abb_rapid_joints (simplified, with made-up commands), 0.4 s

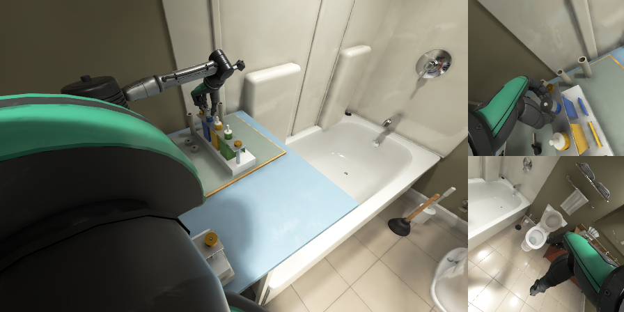R joints 97 72 -42 93 81 -107 16, 423 -420 512, 0 0 -100, 100 0 0, 96, tips 15 -12 123, 21 106 124, 4 106 125, -13 107 122, -28 104 102. L joints 45 79 -42 83 45 -94 93, 415 640 176, -3 1 -100, 8 -100 -1, 29, tips 15 -24 124, 24 -68 125, 6 -68 125, -10 -43 56, -22 -42 51. Torso joints 352. Base. Head 50 42. Camera 69 64 554, 46 57 -69, 76 -65 -3
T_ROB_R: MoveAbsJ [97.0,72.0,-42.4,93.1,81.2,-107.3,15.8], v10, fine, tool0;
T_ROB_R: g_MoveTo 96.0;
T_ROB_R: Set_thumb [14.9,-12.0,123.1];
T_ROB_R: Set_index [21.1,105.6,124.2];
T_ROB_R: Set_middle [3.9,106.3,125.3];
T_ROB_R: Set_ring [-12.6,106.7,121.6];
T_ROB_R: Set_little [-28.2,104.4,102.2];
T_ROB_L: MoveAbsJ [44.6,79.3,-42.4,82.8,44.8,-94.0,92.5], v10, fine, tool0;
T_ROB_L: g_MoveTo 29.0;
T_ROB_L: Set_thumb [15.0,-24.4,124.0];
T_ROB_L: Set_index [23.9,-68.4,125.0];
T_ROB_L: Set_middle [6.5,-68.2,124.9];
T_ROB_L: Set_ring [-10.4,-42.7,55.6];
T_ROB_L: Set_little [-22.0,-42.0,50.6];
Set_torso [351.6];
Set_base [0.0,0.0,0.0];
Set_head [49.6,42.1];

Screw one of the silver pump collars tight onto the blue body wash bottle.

T_ROB_L: MoveAbsJ [43.3,79.3,-43.0,83.4,43.9,-92.7,94.1], v30, fine, tool0;
T_ROB_L: g_MoveTo 14.0;
T_ROB_L: Set_thumb [15.9,-37.7,120.6];
T_ROB_L: Set_index [22.9,-61.2,123.3];
T_ROB_L: Set_middle [6.2,-62.3,123.1];
T_ROB_L: Set_ring [-10.6,-42.9,55.4];
T_ROB_L: Set_little [-21.3,-41.2,51.2];
Set_head [49.5,42.0];
